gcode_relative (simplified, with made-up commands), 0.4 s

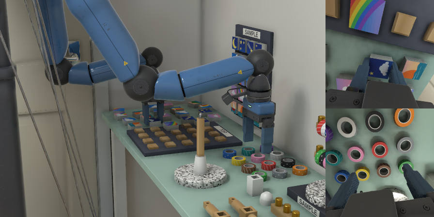R 549 -362 77, 0 0 -100, 0 -100 0, 94. L 403 125 24, 0 0 -100, -100 -2 0, 41. Base. Camera -149 -1628 568, 31 91 -26, 95 -32 -1

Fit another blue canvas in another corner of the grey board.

T2 G91 G1 X17.4 Y-32.1 Z47.5 A0.0 B0.2 C-0.3 S31.4
